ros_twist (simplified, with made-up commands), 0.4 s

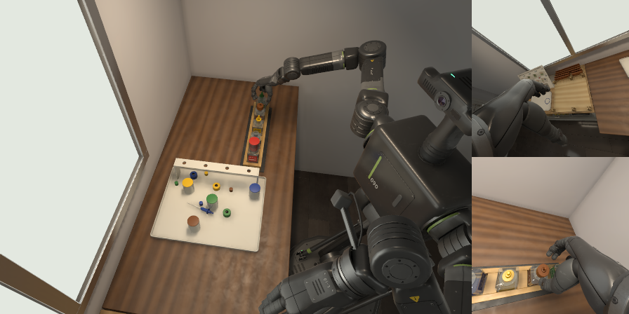R 196 -688 166, 16 11 -98, 58 -82 0, 49, tips 15 14 125, 24 78 126, 6 79 125, -10 40 66, -22 39 59. L 478 234 560, 0 0 -100, -100 0 0, 96, tips 15 12 123, 21 -106 124, 4 -106 125, -13 -107 122, -28 -104 102. Base. Camera 618 339 1154, -17 -59 -79, -96 28 0

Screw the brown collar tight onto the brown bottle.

right_twist: {linear: {x: 0.002, y: -0.002, z: -0.010}, angular: {x: -0.15, y: 0.11, z: 1.01}}
right_gripper: {position: 0.044}
right_thumb: {thumb_x: 0.000, thumb_y: 0.003, thumb_z: 0.000}
right_index: {index_x: -0.001, index_y: -0.004, index_z: 0.000}
right_middle: {middle_x: 0.000, middle_y: -0.004, middle_z: 0.000}
right_ring: {ring_x: 0.000, ring_y: 0.000, ring_z: 0.001}
right_little: {little_x: 0.000, little_y: 0.000, little_z: 0.000}
left_twist: {linear: {x: 0.000, y: 0.000, z: 0.000}, angular: {x: 0.00, y: 0.00, z: 0.00}}
left_gripper: {position: 0.096}
left_thumb: {thumb_x: 0.000, thumb_y: 0.000, thumb_z: 0.000}
left_index: {index_x: 0.000, index_y: 0.000, index_z: 0.000}
left_middle: {middle_x: 0.000, middle_y: 0.000, middle_z: 0.000}
left_ring: {ring_x: 0.000, ring_y: 0.000, ring_z: 0.000}
left_little: {little_x: 0.000, little_y: 0.000, little_z: 0.000}
cmd_vel: {linear: {x: 0.000, y: 0.000}, angular: {z: 0.000}}
